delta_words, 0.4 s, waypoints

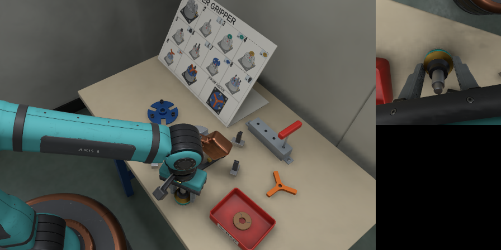R -10 811 397, 0 100 0, -91 0 42, 48. Camera 840, 0 79 62, 100 0 0

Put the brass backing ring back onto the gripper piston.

R down 1 open 18
